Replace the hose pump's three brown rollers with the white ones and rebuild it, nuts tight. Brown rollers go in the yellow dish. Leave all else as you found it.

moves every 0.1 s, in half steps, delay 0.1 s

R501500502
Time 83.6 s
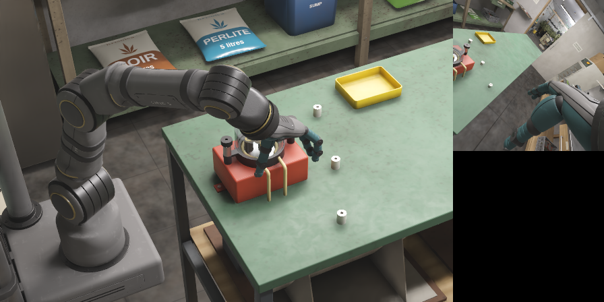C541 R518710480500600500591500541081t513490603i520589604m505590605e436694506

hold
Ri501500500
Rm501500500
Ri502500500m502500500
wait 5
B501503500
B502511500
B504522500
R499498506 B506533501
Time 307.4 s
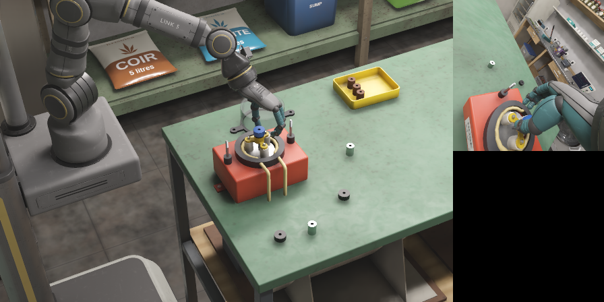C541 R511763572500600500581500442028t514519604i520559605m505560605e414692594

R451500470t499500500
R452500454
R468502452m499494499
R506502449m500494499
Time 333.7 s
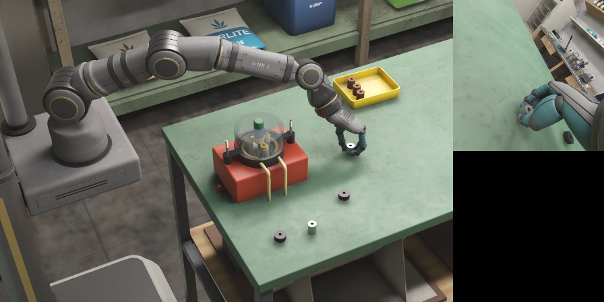C541 R561792583500600500587500451010t513527604i520550605m505549605e460729593

R474436495500524500500
R451412490500534500500
R429396487500538500500
R414388481500540500500e432406507
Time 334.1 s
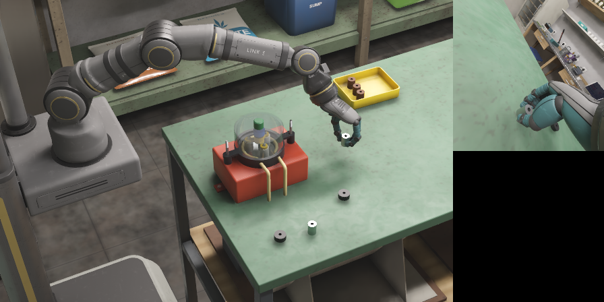C541 R555780582500600500579500439010t513527604i520550605m505549605e455720596

R402390478500540500500
R395394475501540502500
R389402475501542502500
R390412476501544502500
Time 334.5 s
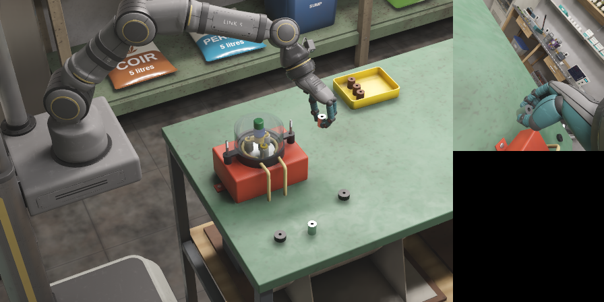C541 R537762578501600500562500421010t513527604i520550605m505549605e442706597

R408438480500544503500
R433466486500540503500t499510497
R461496492498530501500
R482512496498520501500
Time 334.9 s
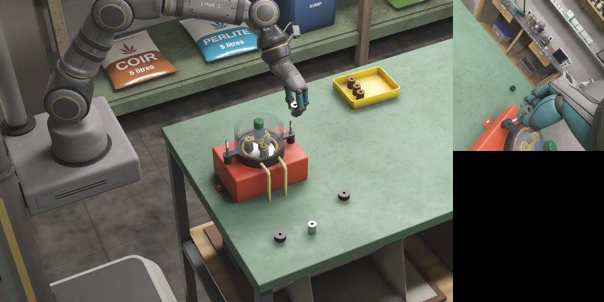C541 R527756576500600500546500411010t512527604i520550605m505550605e434700598

hold
R497508500
hold
hold
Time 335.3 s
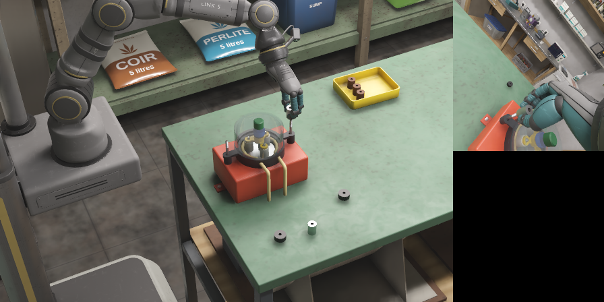C541 R526758576500600500542500409010t511527604i520549605m505550605e435700599

hold
R502500499t502510497m500494497
R503502498
R503506498
R503510498
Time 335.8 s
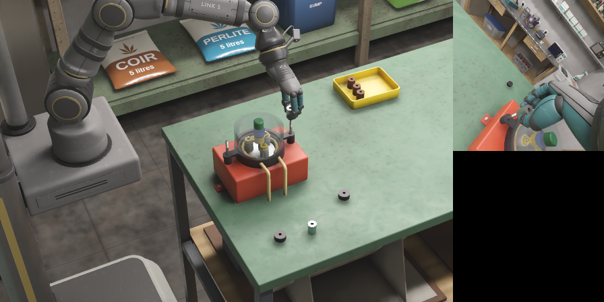C541 R526758576500600500542500409010t512527604i520549605m505549605e435700598

R502512499
R502512499
R502512499
R500512500
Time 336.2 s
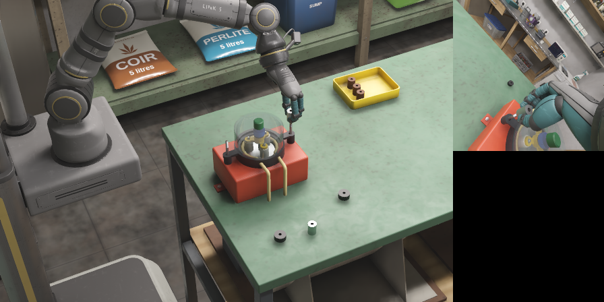C541 R526760576500600500542500409010t512527604i520549605m505549605e435701599

R500514500
R500514500
R500514500
R501514502
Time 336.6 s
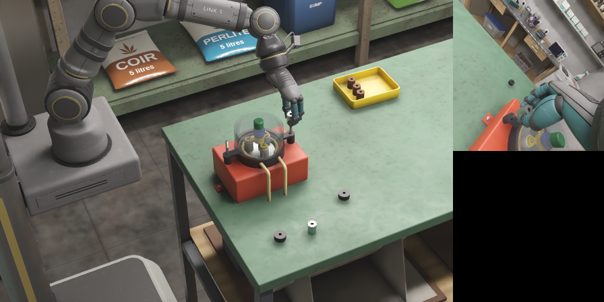C541 R526763576500600499542500409010t512527604i520549605m505549605e436701599

R501512502
R500512500
R500512500
R500514500
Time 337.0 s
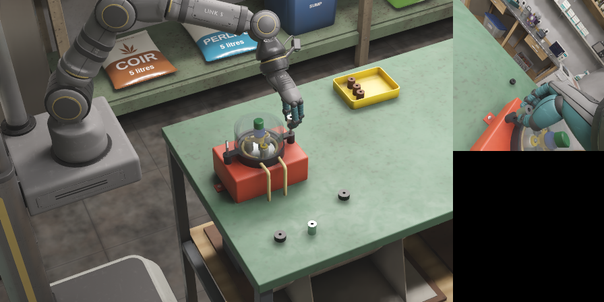C541 R526764576500600500542500409010t512527604i520549605m505549605e436701599

R500514500
R502514499
R502512499
R500512500
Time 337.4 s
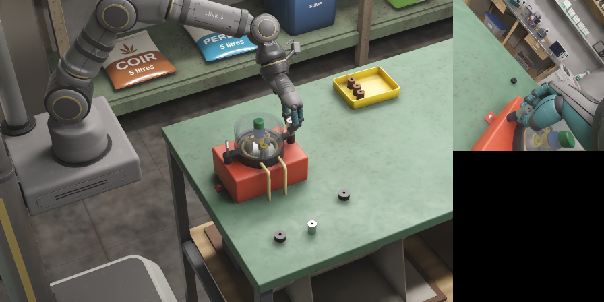C541 R526767576500600500542500409010t512527604i520549605m505549605e436701599

R500512500
R500514500
R500514500
hold
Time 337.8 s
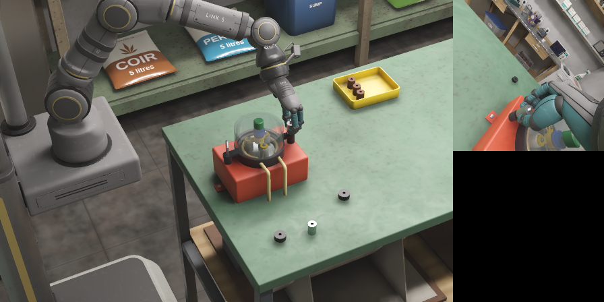C541 R526769576500600500542500409010t512527604i520549605m505549605e437702599

hold
hold
Rt501508498m500496499
Rt500503499i500498499m500499499
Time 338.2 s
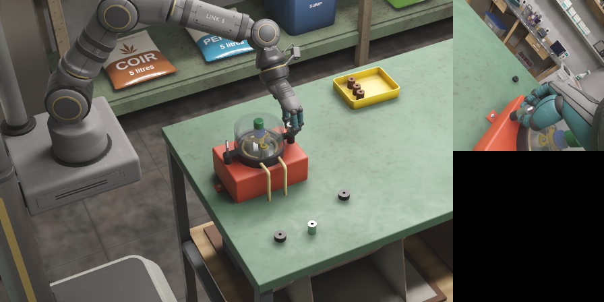C541 R526769576500600499542500409010t512527604i520549605m505549605e437702599

Rt500499500i500501500m500501500
Rt500499500i500502500m500501500
Rt500498500i500502500m500502500
Rt500498500i500503500m500503500
Rt500497500i500504500m500504500
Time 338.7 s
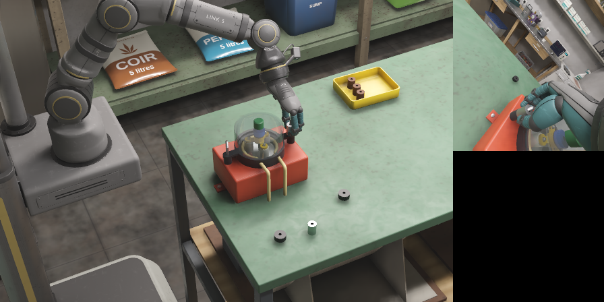C541 R526769576500600500542500409015t512525604i521552605m505551605e437702599

Ri500504500m500504500
Rt501499500
hold
R502496499
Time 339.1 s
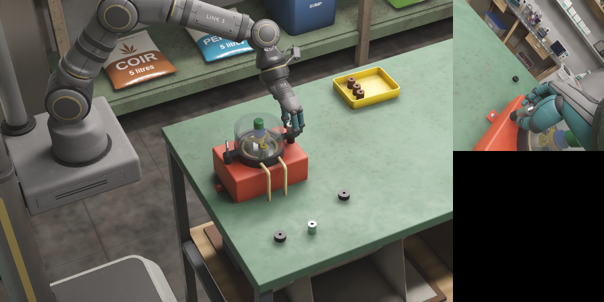C541 R526769576500600500542500409021t512522604i521556605m505556605e437702599

R502482499
R502462499
R500438500i499500500
R502426499500498500500t500497500i499503500m500503500
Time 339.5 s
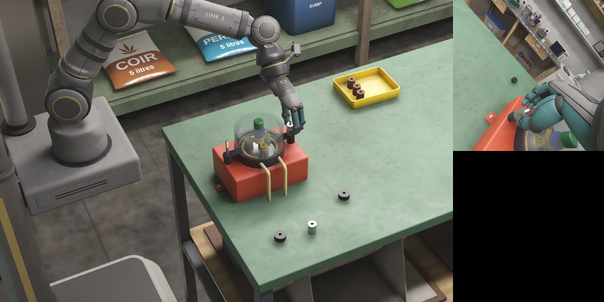C541 R526765575500600499542500409021t513522604i520556605m505556605e436701599

R513438487500494500500t500495500i500505500m500505500
R528464471500488500500
R546504452501486502500
R561536438500484500500i500501500
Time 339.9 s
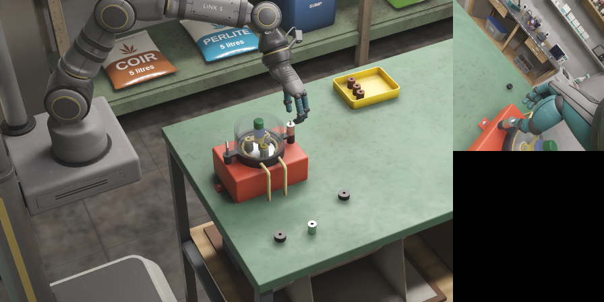C541 R531758571499600500547500412030t512518604i520561605m505561605e437702597

R569564429500484500500
R571580425502484499500
R571588422502486499500
R570592423500486497500
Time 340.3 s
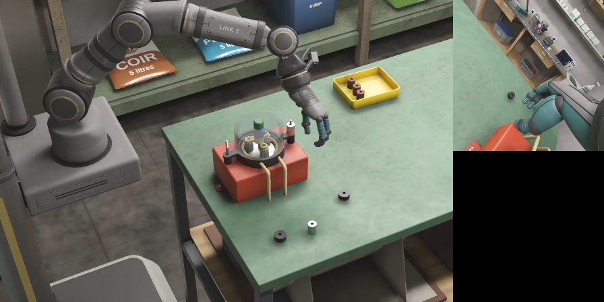C541 R542770559499600501554501416031t512518604i520561605m505561605e448711592

R568590427499486498500
R561586435499486498500
R549570449499486498500
R535550463499486498500
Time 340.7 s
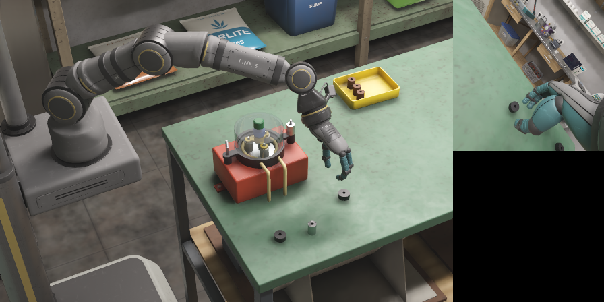C541 R551783549499600500561501420031t512518604i520561605m505561605e457725586

R520528480
hold
R503504498
hold
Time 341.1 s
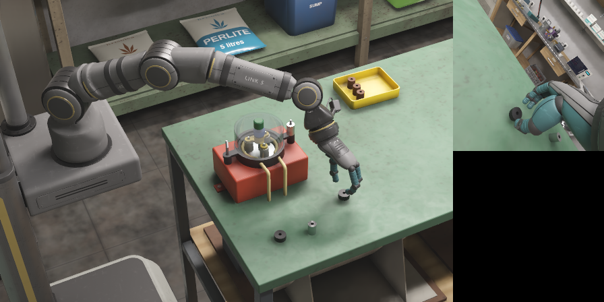C541 R553786547500600500563500422031t512518604i520561605m505561605e459729584

hold
R502516499
R503532498
R503544498
R502544499
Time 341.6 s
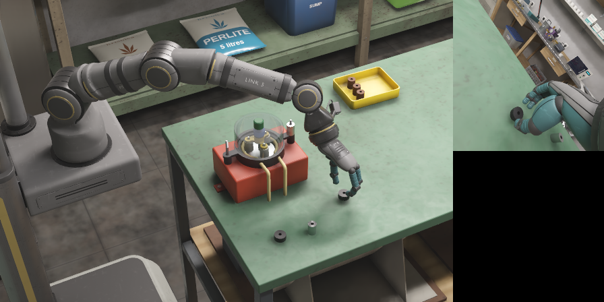C541 R553789547500600500563500423031t512518604i520561605m505561605e459731583

R500530500
hold
hold
Rt500502500i500497500m500497500
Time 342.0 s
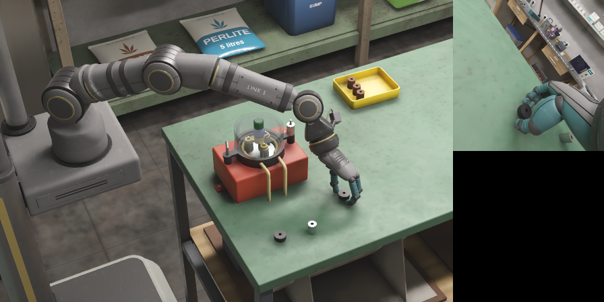C541 R554794547500600500563500423031t512518604i520561605m505561605e460732584

Rt500505500i500495500m500495500
hold
Ri500495500m500495500
Rt500504500i500495500m500495500
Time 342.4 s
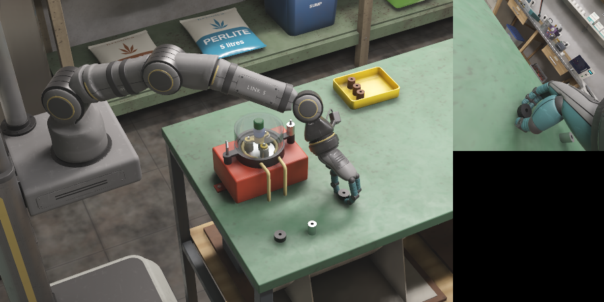C541 R553794547500600500563500423022t512521604i520555605m505555605e460732584

R502502499t500504500i500495500m500495500
Rt500499500m500499500
Rt501505499i499499499m500499499
Rt501509498i499498499m500497499
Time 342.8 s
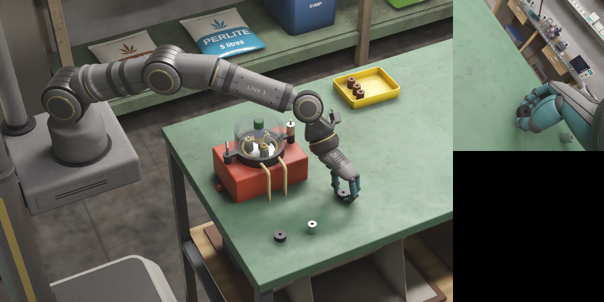C541 R554793547500600500563500422020t512520605i520553606m505553605e460732583

Rm500497499
Ri500496499
Rm500496498
hold
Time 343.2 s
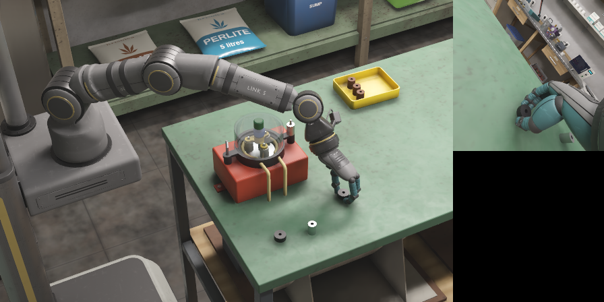C541 R554794547500600500563500422019t513522604i521553605m506553605e460732583

hold
R500484503500502500500
R495466506500504500500
R482436519500508500500
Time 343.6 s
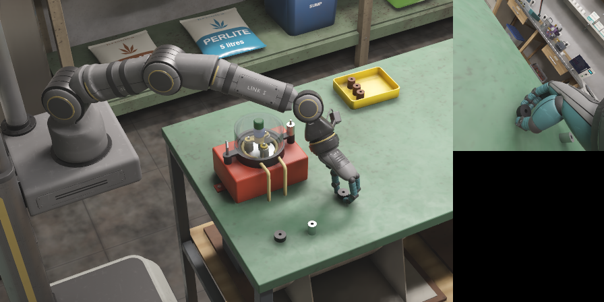C541 R553791547500600500562500422019t513522604i521553605m506553605e460731584

R467418533500512500500e469432519
R454404548500514500500
R444400559500514500500
R439400565500514500500
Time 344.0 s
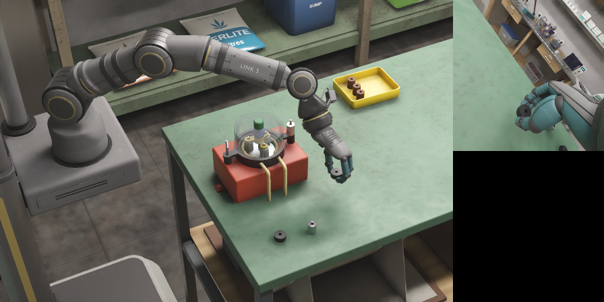C541 R547778554500600500557500418019t513522604i521553605m506553605e454719588

R433402567501512502500
R431406571501512502500
R430410572501512502500
R431420571501514502500
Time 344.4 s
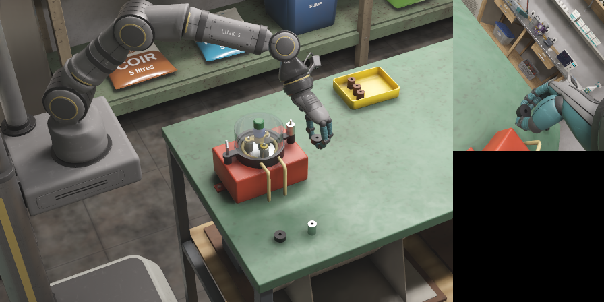C541 R537763565501600500551500414019t513522604i521553605m506553605e443707594

R433434567501516502500
R446460555501516502500
R461488541498516501500
R478512524
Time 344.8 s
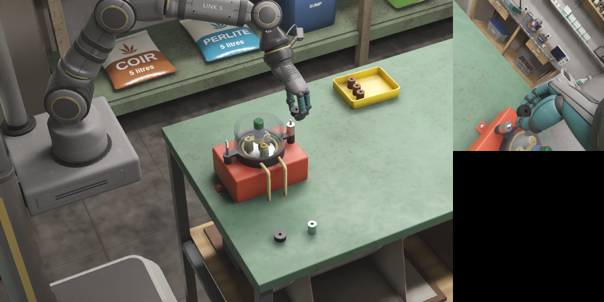C541 R527755575501600500543500410019t513522604i521553605m506553605e435701598

R490526513t501509498m499497499
R495524504501502502500
hold
hold
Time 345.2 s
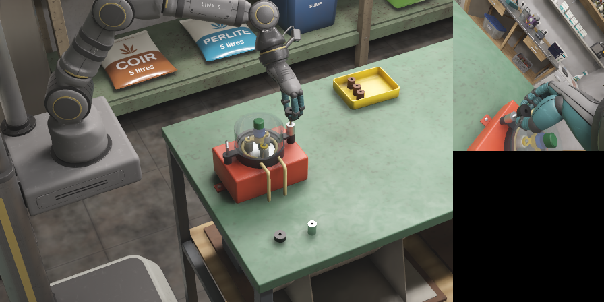C541 R526758576500600500542500409018t513522604i521553605m505553605e435700599

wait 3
R503502500
R503506500
R503510500
R501512502
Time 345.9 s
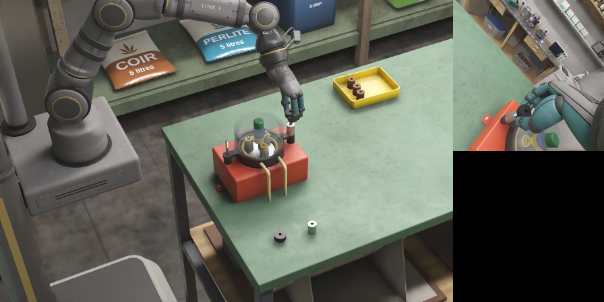C541 R526759576500600500542500409018t513522604i521553605m505553605e435701599

R500514500
R500514500
R500514500
R500514500
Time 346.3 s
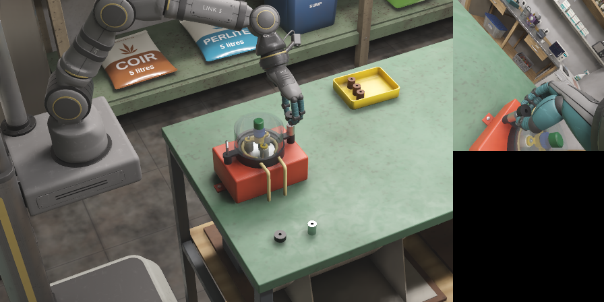C541 R526761576500600500542500409018t513522604i521553605m505553605e435701599

hold
hold
hold
Rt500506499i499497499m500497499
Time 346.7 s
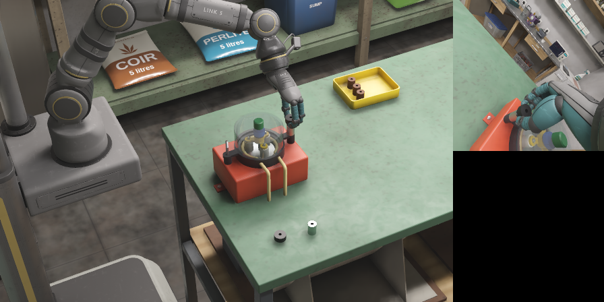C541 R526763576500600500542500409021t513521604i521555605m505555605e436701599

Rt500502500i500499500m500499500
Rt500499500i500501500m500501500
Rt500499500i500501500m500501500
Rt500498500i500502500m500502500
Rt500497500i500502500m500502500
Rt500497500i500503500m500503500
Rt500499500
Ri500503500m500503500
hold
